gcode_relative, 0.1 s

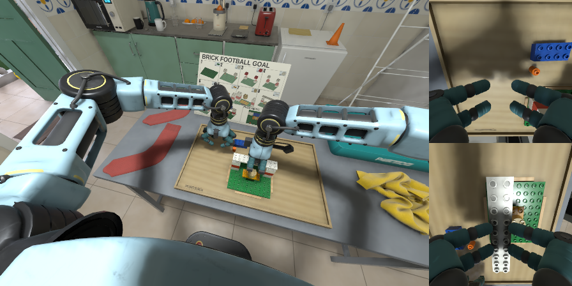R 423 -59 81, 0 0 -100, -100 1 0, 20, tips 19 -18 108, 19 18 108, -19 19 108, -19 -18 108. L 488 94 61, -1 0 -100, -1 -100 0, 27, tips 18 22 109, 19 -22 108, -19 -22 109, -19 22 109. Base. Camera 127 18 547, 59 15 -79, 24 -97 0

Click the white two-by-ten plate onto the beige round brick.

T1 G91 G1 X0.0 Y0.0 Z0.0 A0.0 B0.0 C0.0 S5.2
T2 G91 G1 X0.0 Y0.0 Z0.0 A0.0 B0.0 C0.0 S27.2
